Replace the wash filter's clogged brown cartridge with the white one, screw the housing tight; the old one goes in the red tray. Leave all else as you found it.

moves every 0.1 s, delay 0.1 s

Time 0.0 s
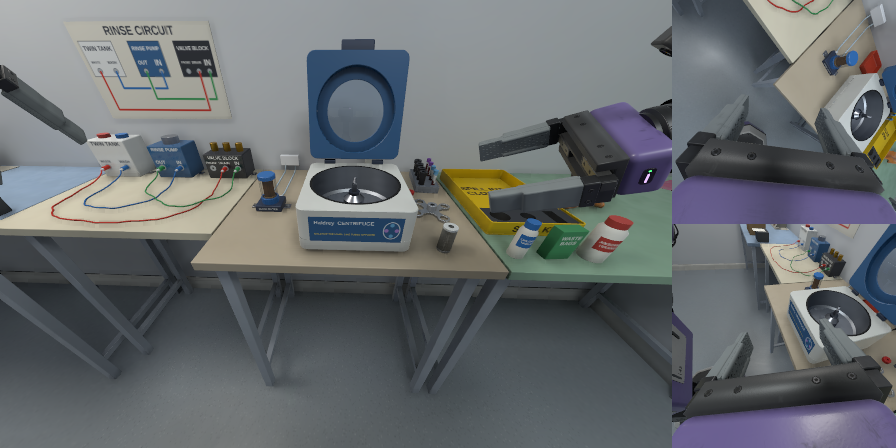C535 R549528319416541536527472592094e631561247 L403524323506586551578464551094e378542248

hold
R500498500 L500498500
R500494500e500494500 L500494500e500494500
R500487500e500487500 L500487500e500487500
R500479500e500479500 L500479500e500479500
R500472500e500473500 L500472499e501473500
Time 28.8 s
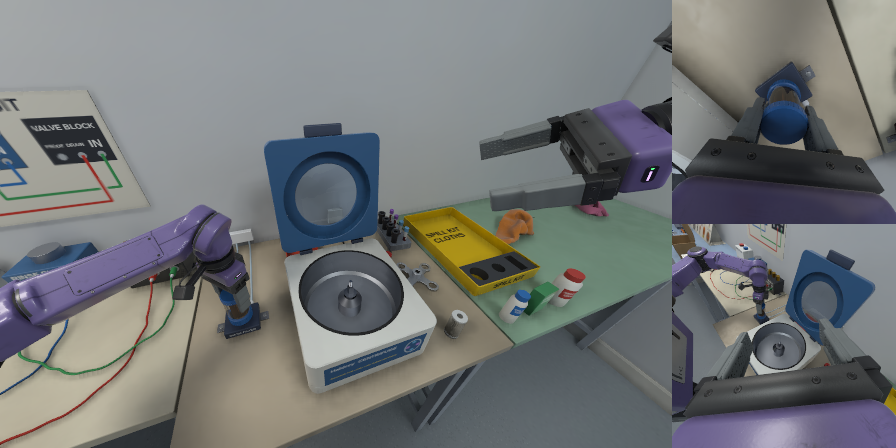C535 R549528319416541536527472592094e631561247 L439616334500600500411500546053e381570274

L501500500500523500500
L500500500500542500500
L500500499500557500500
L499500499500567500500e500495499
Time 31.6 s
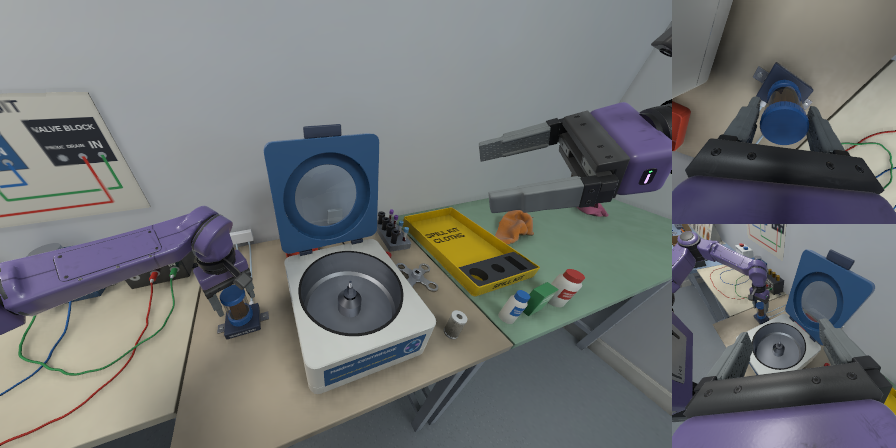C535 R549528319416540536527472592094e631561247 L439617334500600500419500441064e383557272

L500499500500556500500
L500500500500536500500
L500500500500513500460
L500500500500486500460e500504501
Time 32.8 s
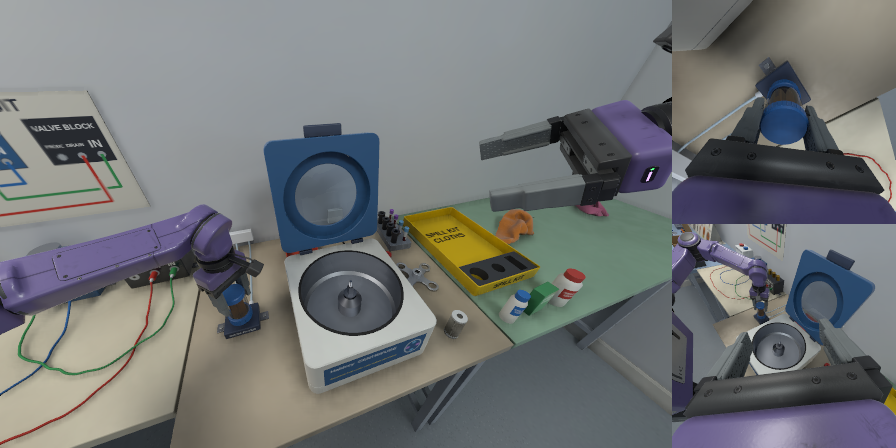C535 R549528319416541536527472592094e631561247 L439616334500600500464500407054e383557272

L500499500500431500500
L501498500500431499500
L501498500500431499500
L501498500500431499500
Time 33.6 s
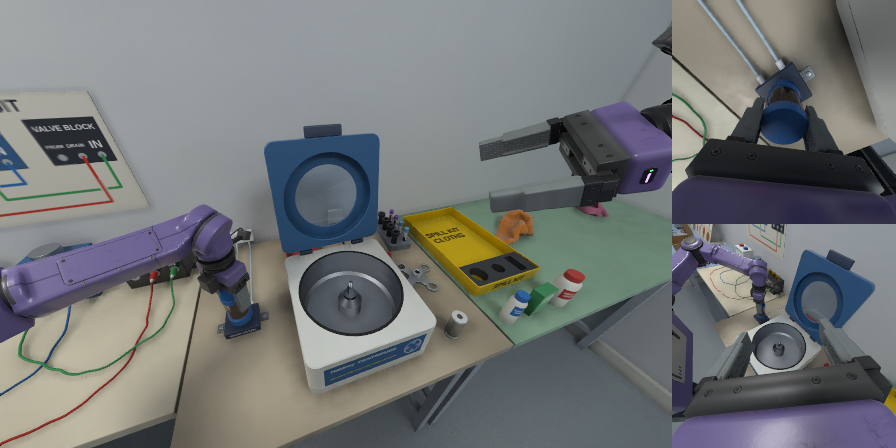C535 R549528319416541536527472592094e631561247 L439617334500600500593500463054e382562273

L501498499500431500500
L501498499500431500500
L501498499500430500500
L501497499500430500500
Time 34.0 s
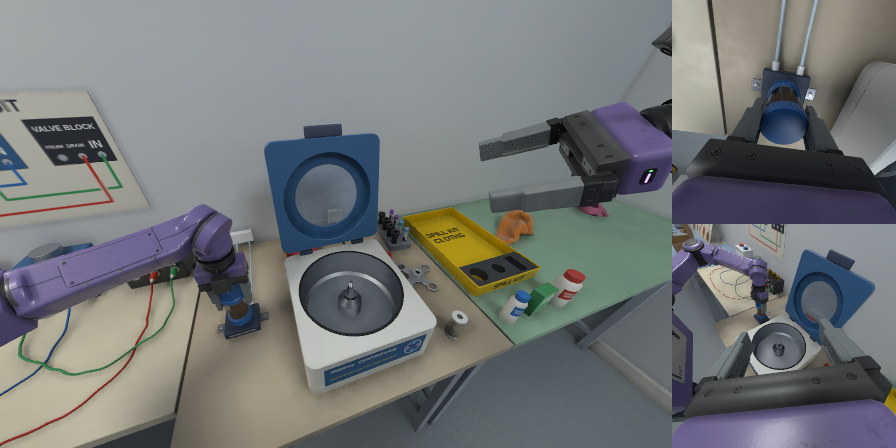C535 R549528319416541536527472592094e631561247 L439616334500600500592500539054e382563273

L501497500500431500500e499508501
L501497500500431500500
L501497500500432500500
L501497500500437500500
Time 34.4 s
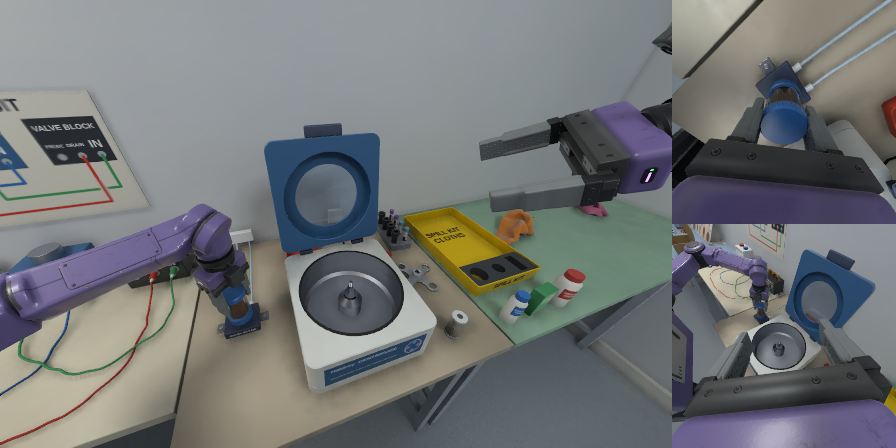C535 R549528319416541536527472592094e631561247 L440616334500600500537500593054e382565273

L501497500500446500500
L501498499500464500500
L500500499
hold
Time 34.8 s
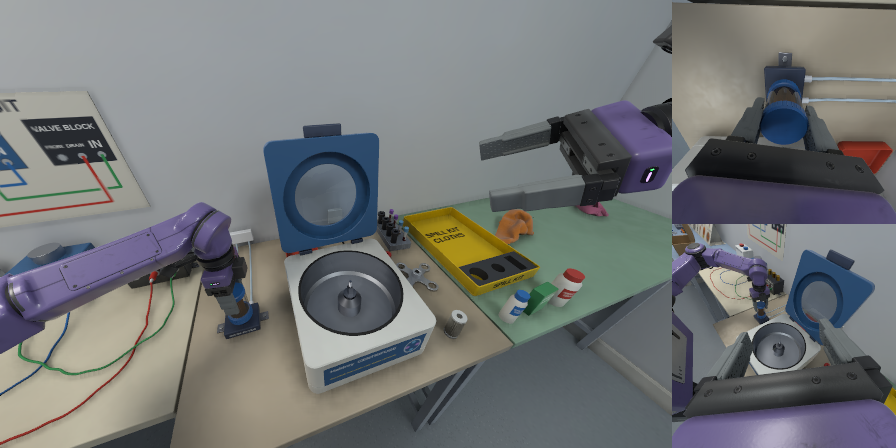C535 R549528319416540536527472592094e631561247 L440615334500600500481500598054e381567274

L499500500
hold
hold
L500489500
L500478500
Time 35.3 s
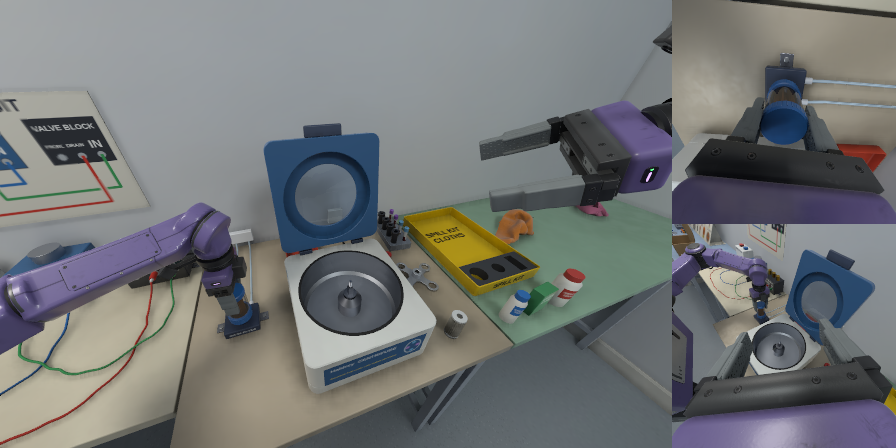C535 R549528319416540536527472592094e631561247 L439615334500600500479500598054e381567274

L500462500
L501453500
L500446500
L498446501500501500500
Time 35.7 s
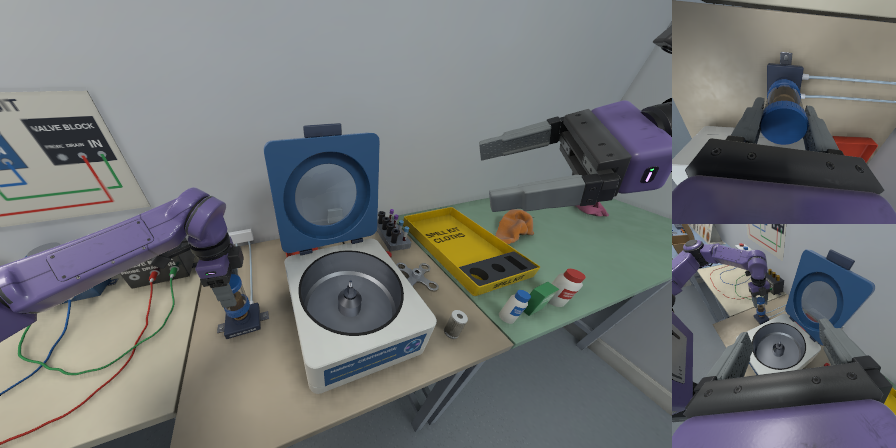C535 R549528319416540536527472592094e631561247 L439606334500600500479500598054e382563274

L489452506500506501500
L480463510500513501500
L475479514499518502500
L473495514500521501500
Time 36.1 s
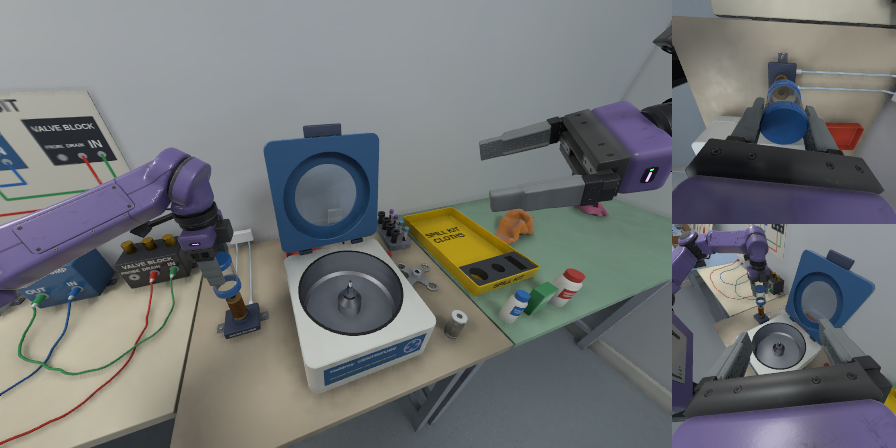C535 R549528319416540536527472592094e631561247 L437590336500600500484500599054e384555273

L476509514500523501500
L478517512500523500500
L480521512500523500500
L481522511500523500500
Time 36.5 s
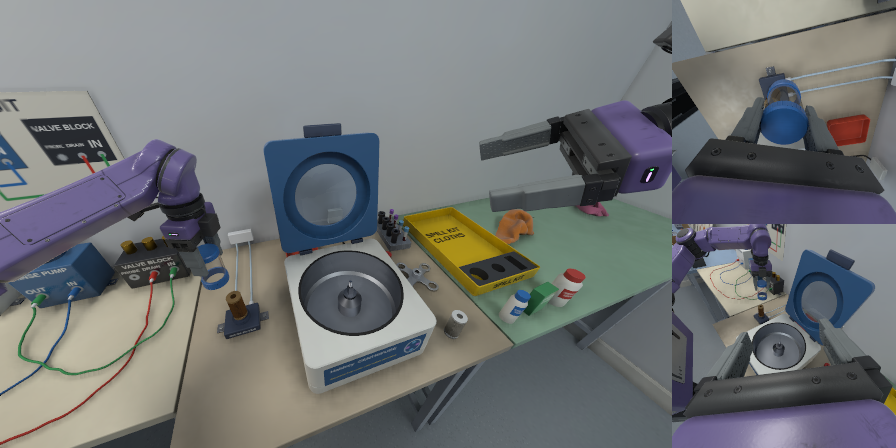C535 R549528319416540536527472592094e631561247 L429590340499600500509500600054e384554272

L482523511500524500500
L482523511500524500500
L481523511500523500500
L481523511500523500500
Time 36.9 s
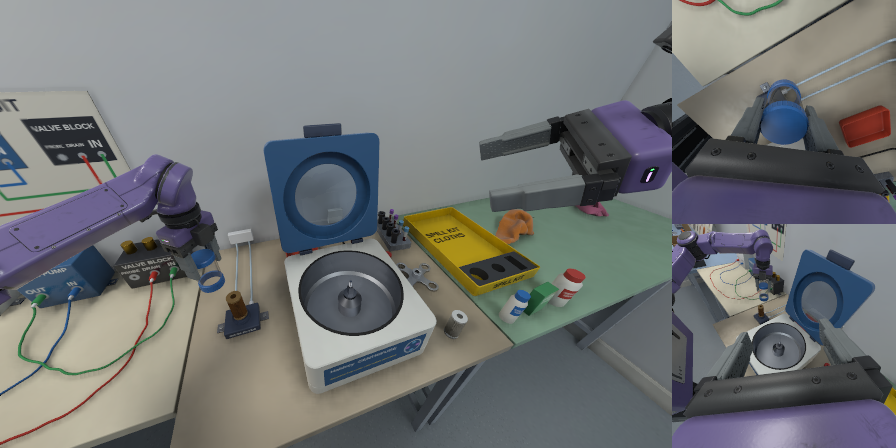C535 R549528319416540536527472592094e631561247 L423597344499600499535501593054e383557272

L481522511501523500500
L481522511500523500500
L481522511500523500500
L481522511500523500500
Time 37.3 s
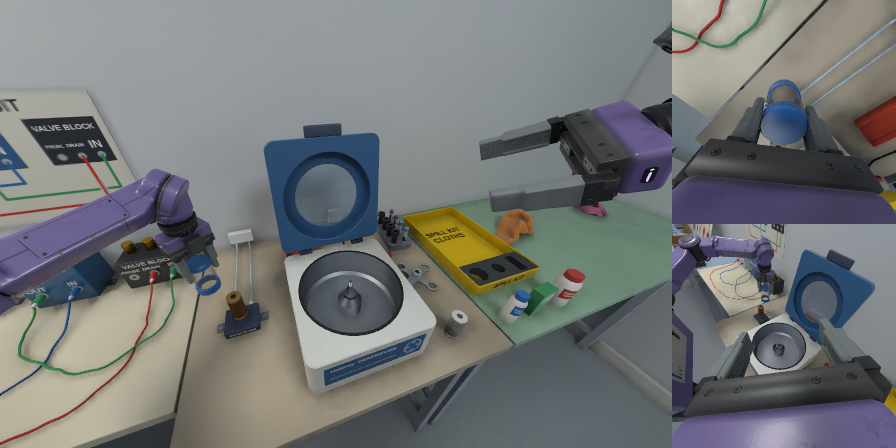C535 R549528319416540536527472592094e631561247 L416605347499600500559501581054e382559272

L483521511500522500500e498512502
L484519509500520500500e498510501
L488514507501515500500
L491510505501511500500
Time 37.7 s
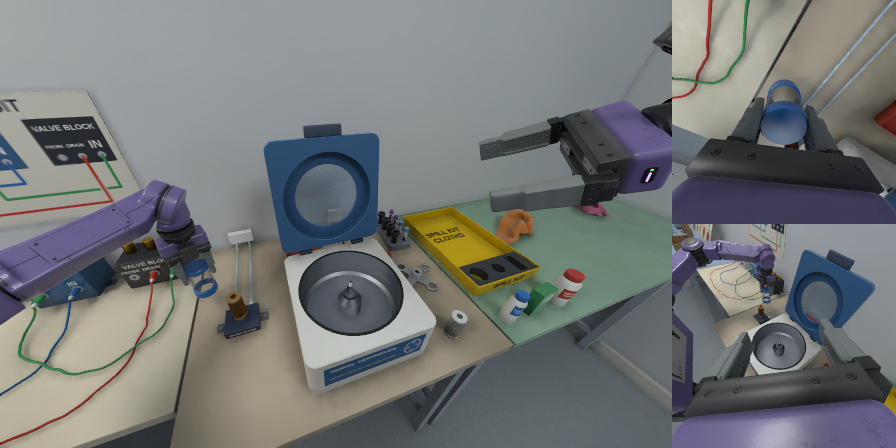C535 R549528319416540536527472592094e631561247 L411612351499600499577501563054e382563273

L495506503
L497503502500503500500
hold
hold
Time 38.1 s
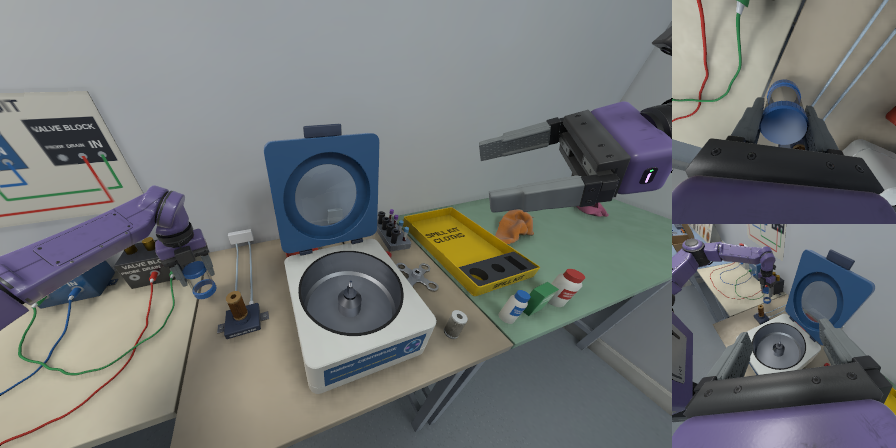C535 R549528319416540536527472592094e631561247 L408615353499600500583500556054e381564273

hold
L500506499
L500513499
L500519499
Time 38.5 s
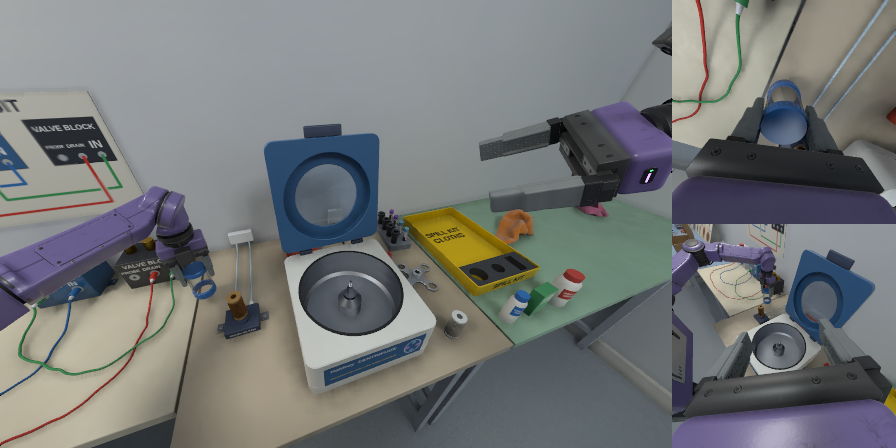C535 R549528319416540536527472592094e631561247 L408616353499600500583501555054e381564273

L500520500
L500518499
L501514500
L501509499
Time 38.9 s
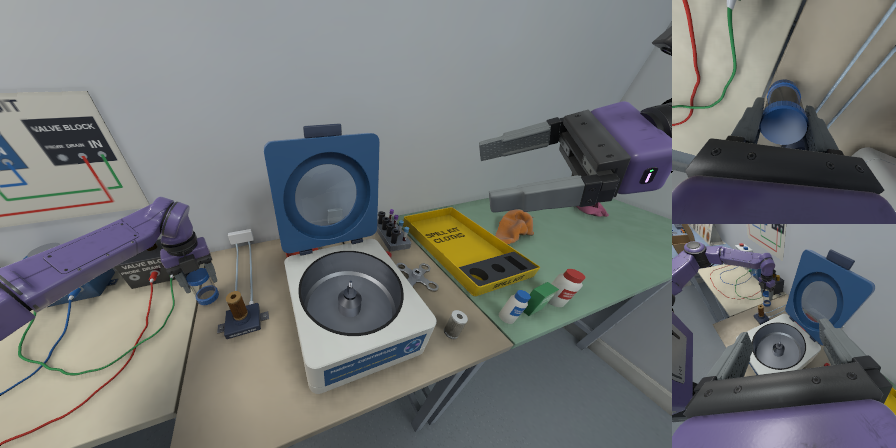C535 R549528319416541536527472592094e631561247 L408622352499600500583501556054e381566273

L500505500500500500524
L500501500
hold
L500499500
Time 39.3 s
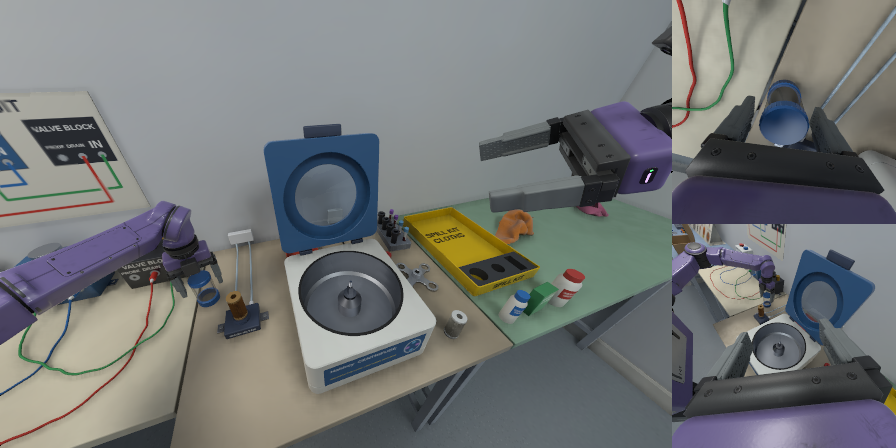C535 R549528319416540536527472592094e631561247 L408624352499600500583501556078e381567273

hold
hold
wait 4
L500489500
L500478500
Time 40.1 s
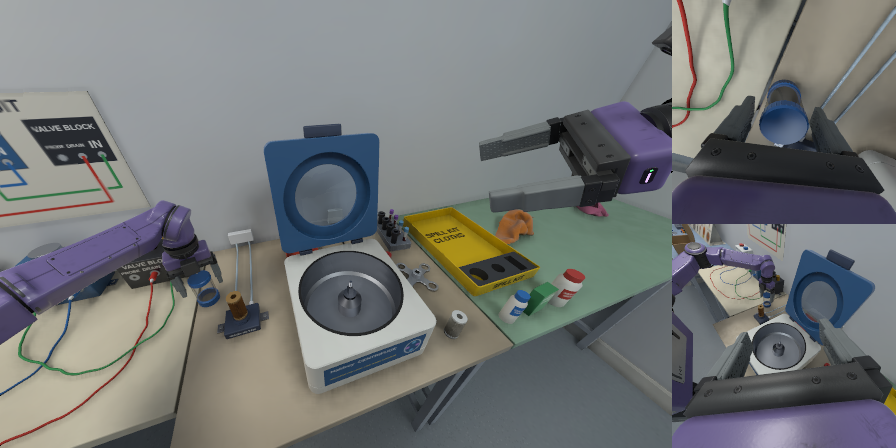C535 R549528319416540536527472592094e631561247 L408624352499600500583501556078e381567273

L502461500501500500500
L505452498503500502493
L514448494508500505500
L523451490513500508495
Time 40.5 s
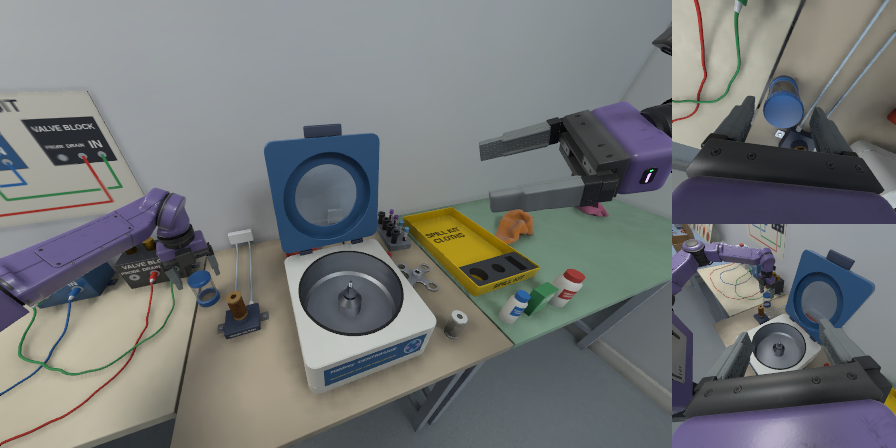C535 R549528319416541536527472592094e631561247 L409614352499600501583500556071e381563273

L530457486517500510500
L534464483518500512497
L535474481519500512500
L535485479519500513500
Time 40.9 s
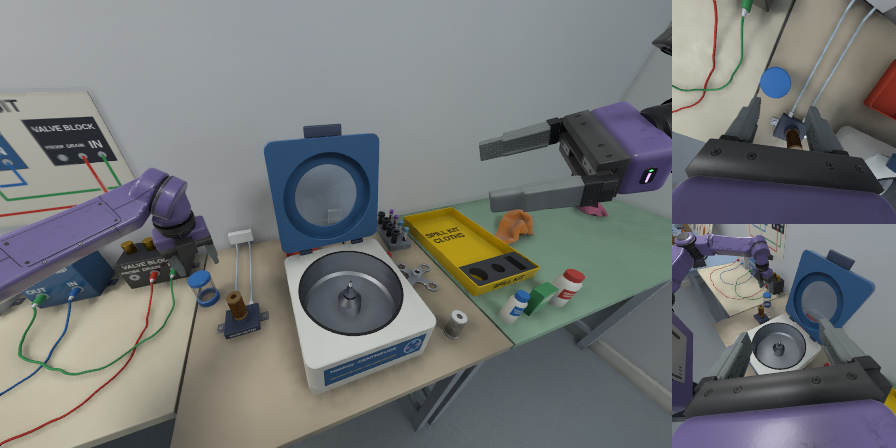C535 R549528319416540536527472592094e631561247 L417599349489598518583499556063e380558268

L535499476519500513500
L534511474519500513500
L534520472519500513500
L533526471519501512500e505502509
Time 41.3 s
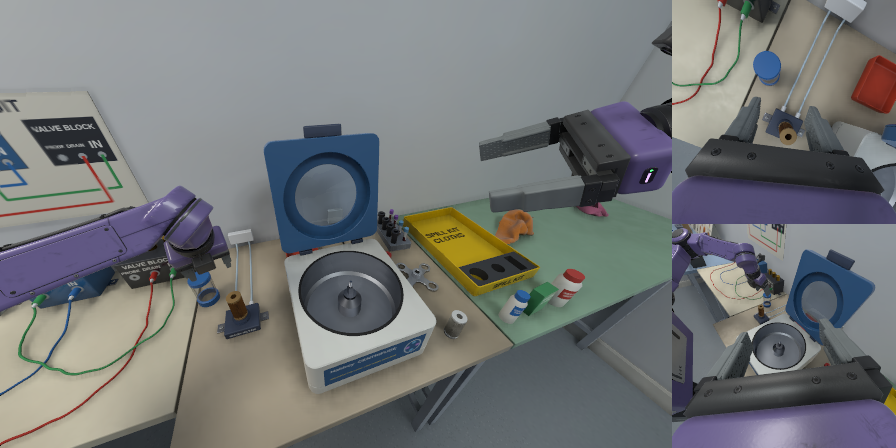C535 R549528319416541536527472592094e631561247 L428597341474589538583500556063e379556266

L532527472518501511500
L529526474516501510500
L523520479513501508500
L516515485509500506500
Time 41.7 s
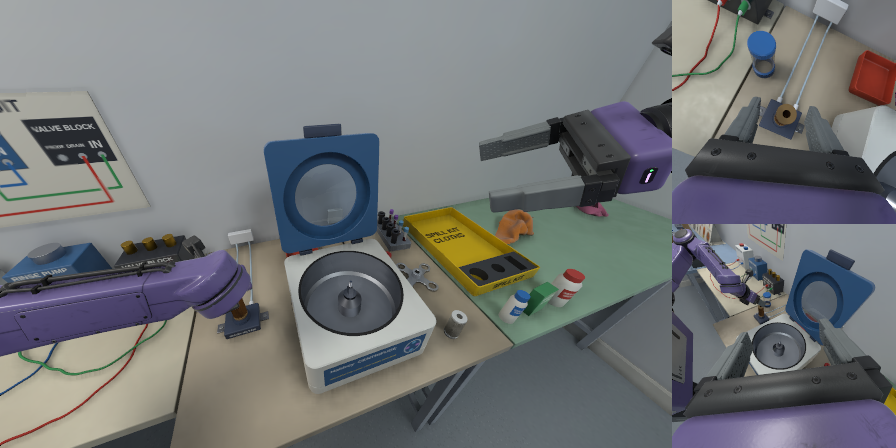C535 R549528319416541536527472592094e631561247 L439605332464574556583499555063e382555269

L509508491505500504500
L504504495
hold
hold
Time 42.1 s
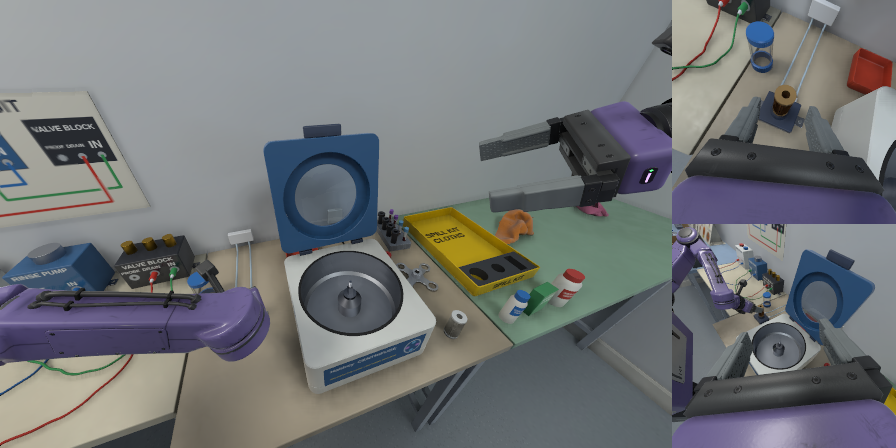C535 R549528319416540536527472592094e631561247 L443609328460567562584500555063e386553274

L500500500
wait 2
L497506505
L493512511
L490518517
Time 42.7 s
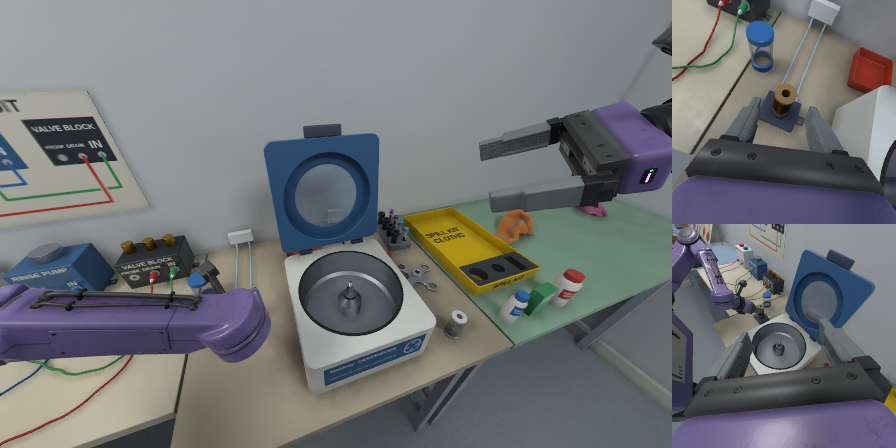C535 R549528319416540536527472592094e631561247 L443609328460567562584500555063e386553274

L488520520
L487521520501500500500
L488519518
L489517515
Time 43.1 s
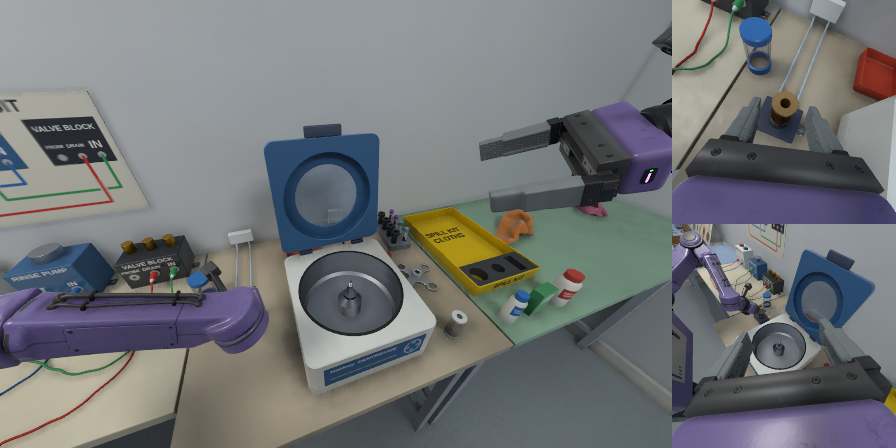C535 R549528319416541536527472592094e631561247 L440615334459567562584500555063e385557275

L492513512500500500500
L494509508
hold
hold
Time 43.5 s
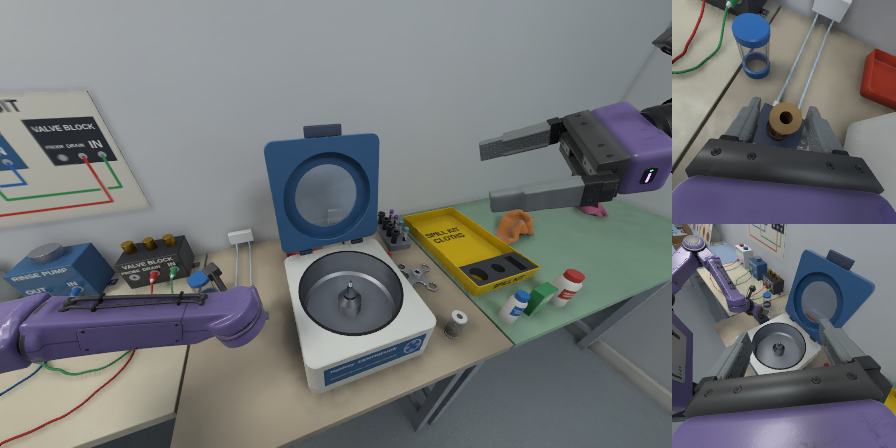C535 R549528319416540536527472592094e631561247 L437620338459567562584500555063e384560275

hold
L500500500500500500460
L500500500500500500460
L500500500500500500460
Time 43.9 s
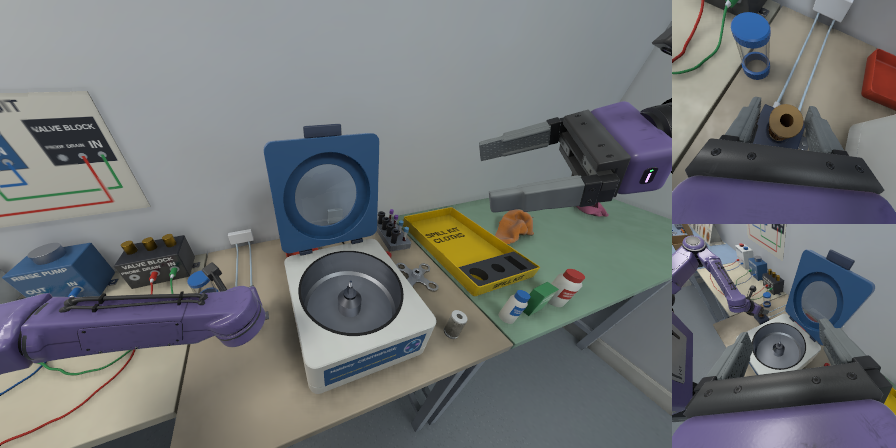C535 R549528319416540536527472592094e631561247 L436621339459567562584500555049e384561275

L500500500500500500490
L500500500500500500490
L500500500500500500490
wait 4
R503509501499500499495 L500489500
R507521502498501499487 L500478501
R512536503496501498500 L501466503500501500500
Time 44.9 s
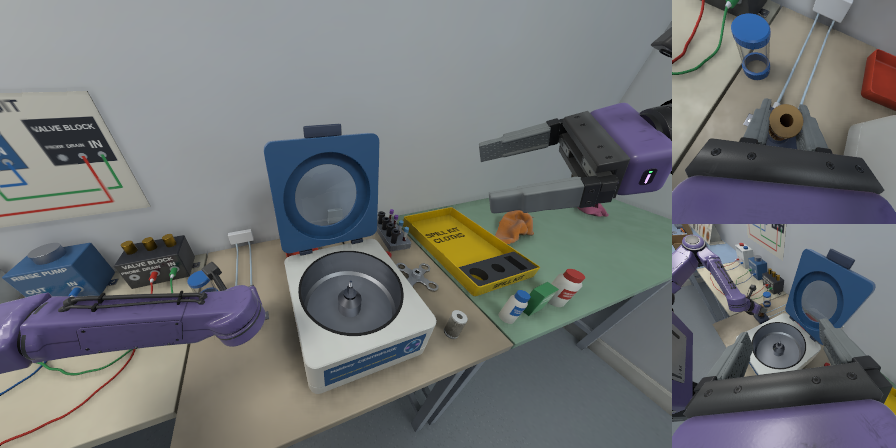C535 R549529319416541536527472592082e631561247 L436619339459567562584500555036e384560275

R517547504495502497491 L501462508500504500500
R520556505494502496500 L502468520501510500500
R522561505493503495494 L502479532500517500500
R521563505493503495500 L502489541500521500500
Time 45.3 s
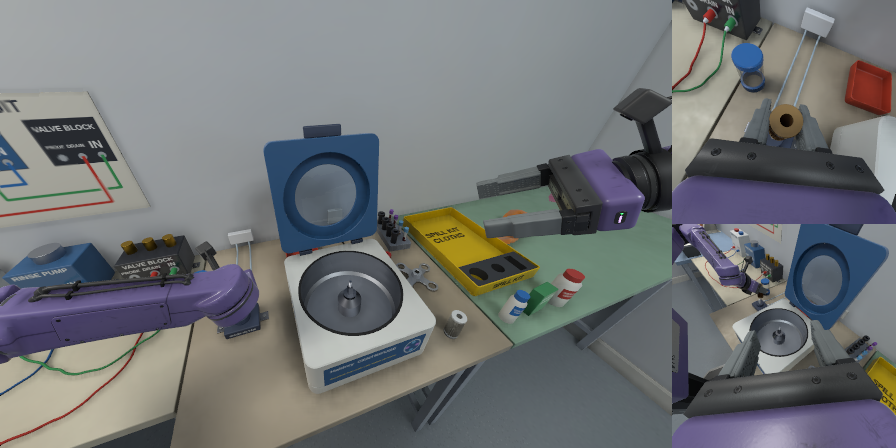C535 R554545321418545536528477593066e633570245 L437608343463567565587500550036e382557272

R521564505492503494497e503532486 L502494545500524499500
R522564504492504494500e501528484 L502495545501525499500
R523564503491505494500 L503495545501525499500
R523564502491505493500 L503495545501525499500
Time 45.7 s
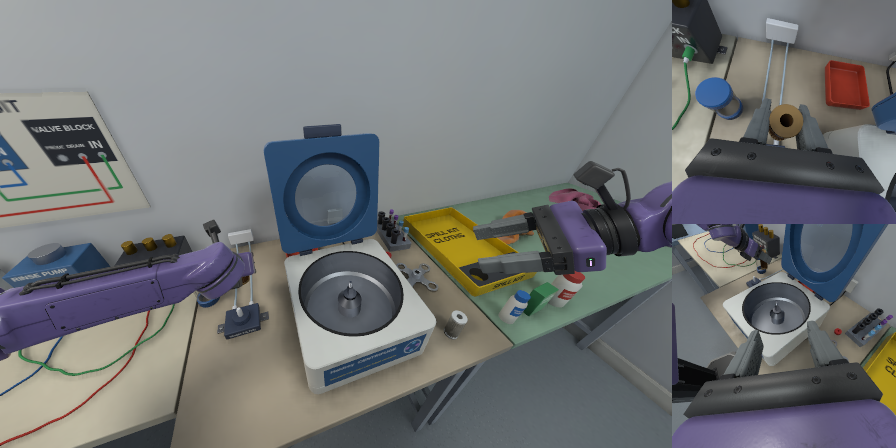C535 R562566322423553535530483594063e634581241 L437606357481568571597500526036e380561269

R522564502491506493500 L504495545501525499500
R522564503491506493500 L504495545501525499500
R522565502490506493500 L503496544501525499500
R523564502490506493500 L503495544501525499500
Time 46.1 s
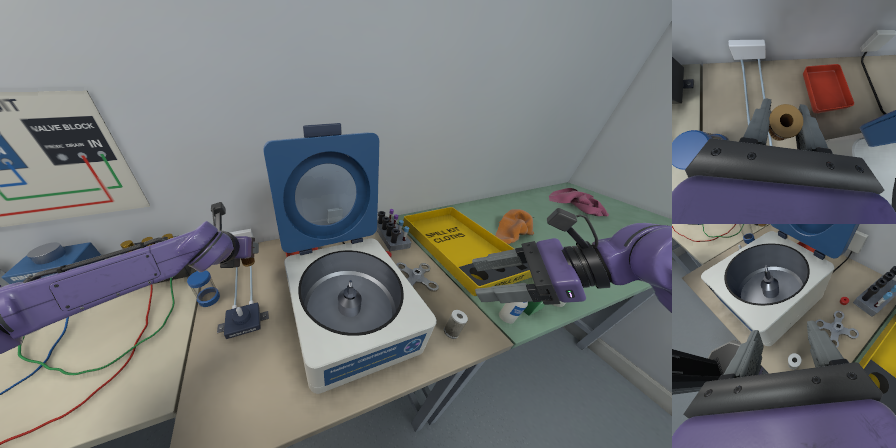C535 R569586323429562534536490593063e633589235 L439604371502567574600499498036e379564270

R523563502490506493500 L504495543500525499500
R522559502491506493500e497512489 L506497542501525499500
R519554501492506494500 L511500541501525499500
R515542501494504495500 L521508537501525500500
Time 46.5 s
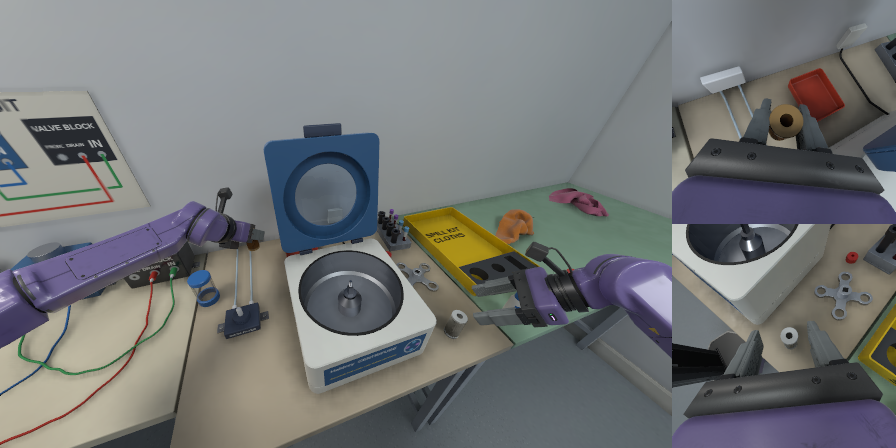C535 R576607324436570531541497591063e632593230 L440603385523568570595498470036e382566275

R510530500496503497500 L531515533501525500500
R506518500498502498500 L541522526501524501500
R503509500499501499500 L545526521501521501500
L540523515501517501500
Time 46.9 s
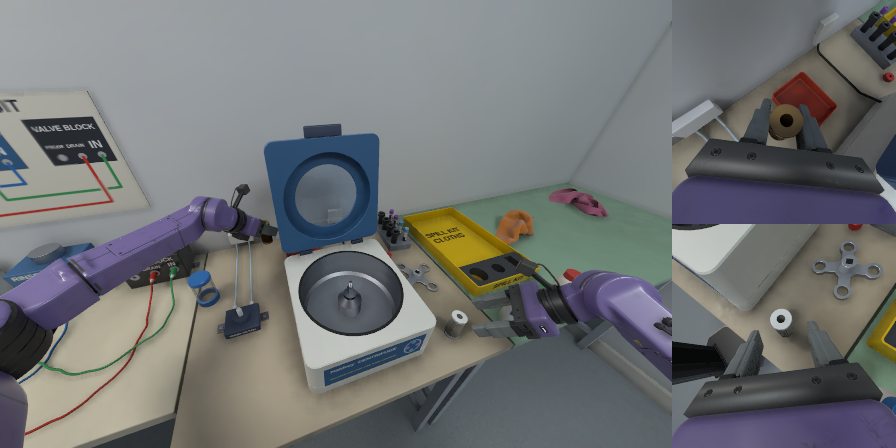C535 R580617324440574530545500590063e632595228 L450608396541567562584499445036e391570284

L530519510501512501500
L518511506501507500500
L509506502501504500500
hold
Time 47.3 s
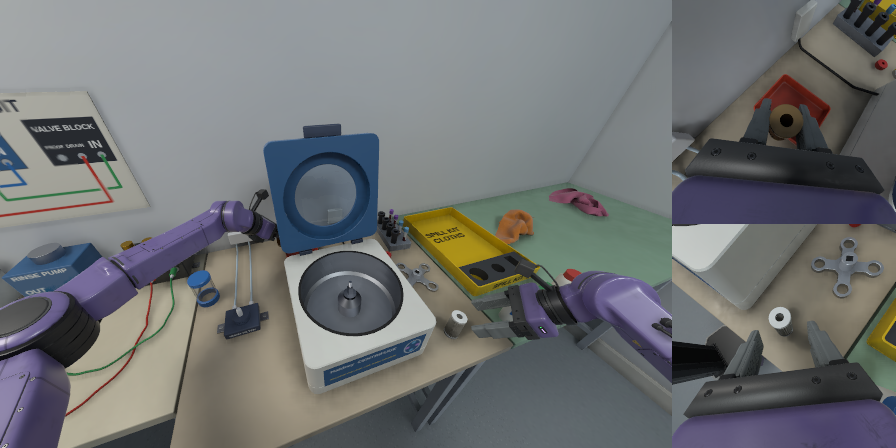C535 R580618324440574530545500590063e632595228 L459613399548567556576500435036e399575291

hold
hold
L508503507
L515507514499500500500
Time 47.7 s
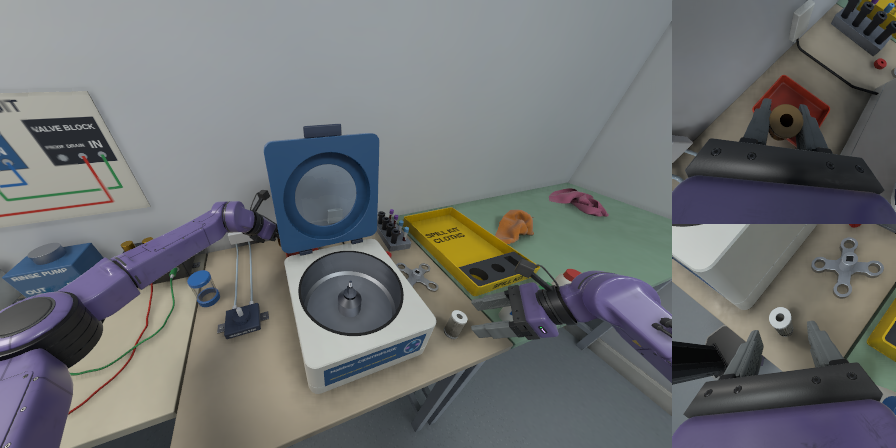C535 R580617324440574530545500590063e632595228 L460614400549567556575500434036e399575292

L521515520
L522523521
L515530515
L508533508
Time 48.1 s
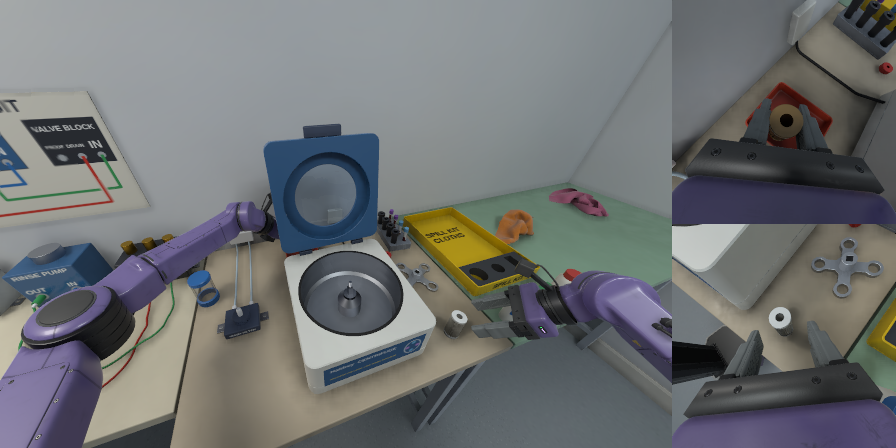C535 R580618324440574530545500590063e632595228 L466619405549568555575500434036e407578296

L502529502
L500522500
L500514499
L500507500500500500517
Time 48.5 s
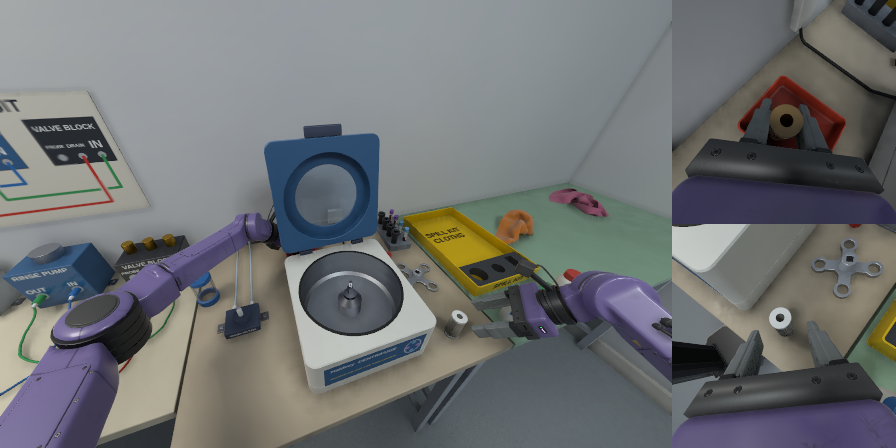C535 R580617324440574530545500590063e632595228 L467628407549567555575500434036e412583298

hold
L500501500
hold
hold
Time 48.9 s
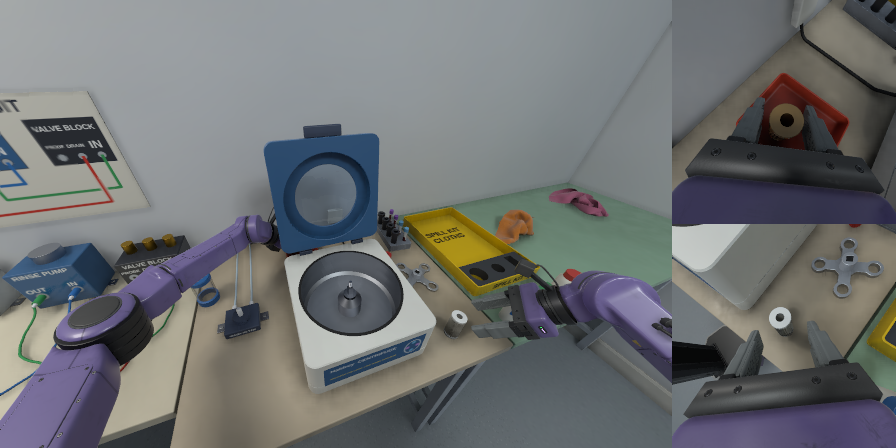C535 R580617324440574530545500590063e632595228 L467629407549567555575500434053e412584298

hold
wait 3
R494506502
R488512504
R482519506
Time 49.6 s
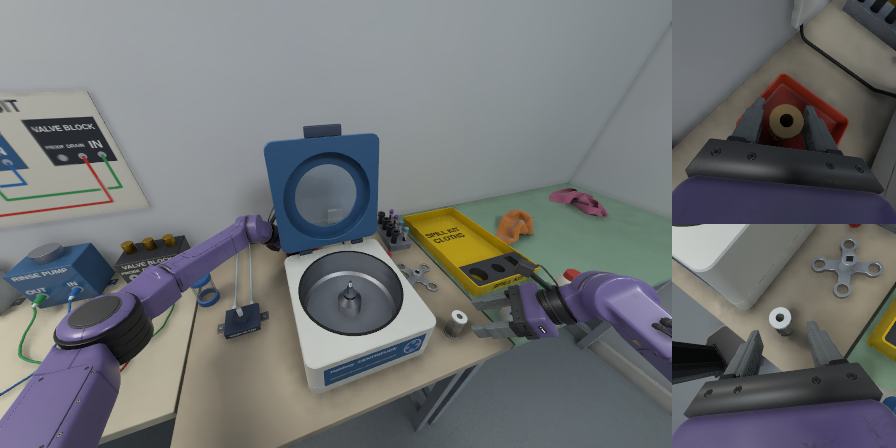C535 R580618324440574530545500590063e632595228 L467629407549567555575500434053e412583298

R480522507500500499500
R480523508
R481522508
R485519507
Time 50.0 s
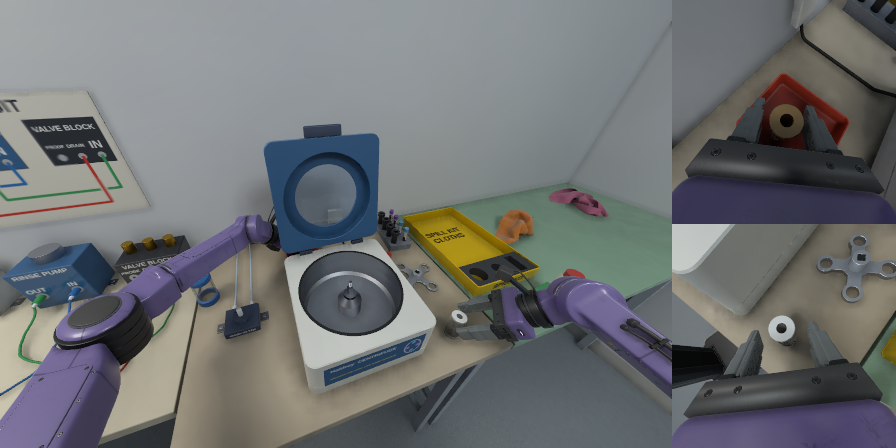C535 R573624327440575530544500590063e633593231 L467629407549567555575500434053e412583298

R488515506
R492509504
R496505502
R498502500
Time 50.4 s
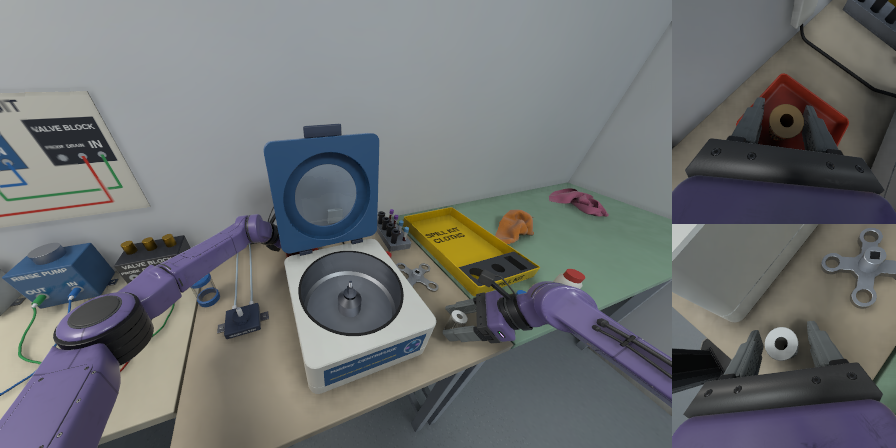C535 R569630329440575530544500590063e633590235 L467629407549567555575500434053e412583298

hold
hold
R500499500500500500460
R500500500500500500460
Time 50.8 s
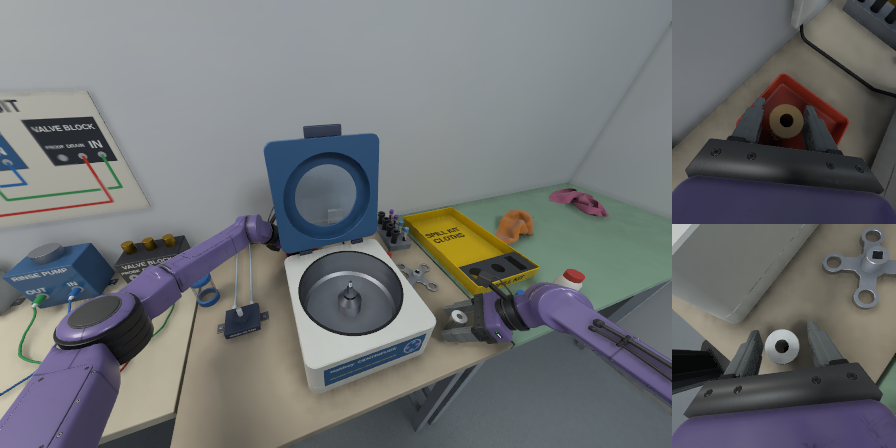C535 R568631329440575530545500590063e633590235 L467629407549567555575500434053e412583298

R500500500500500500460
R500500500500500500490
R500500500500500500490
R500500500500500500490
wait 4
R500489500 L494492494
R499476501 L488484487
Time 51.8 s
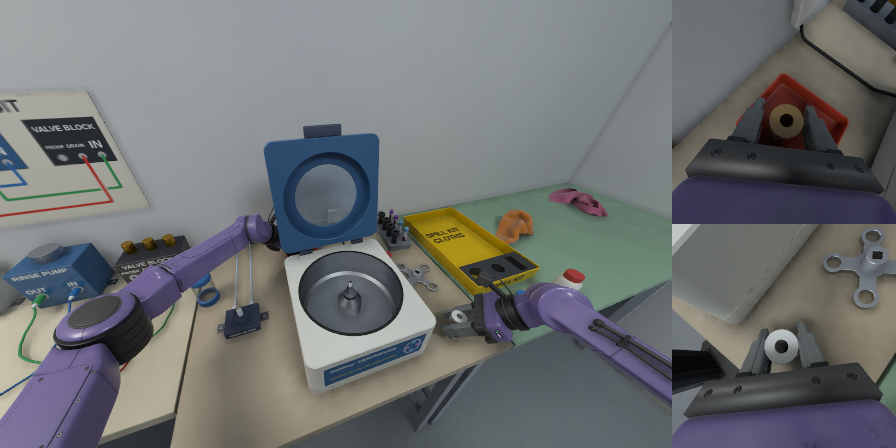C535 R568630329440575530545500590037e633590235 L467629407549567555575500434053e412583298

R495461503501499500500 L478473477500499500500
R490451506502497499500 L470466469500498500500
R482444511503495499500 L460467465498492500500
R476440515504493498500 L451471463497486500500
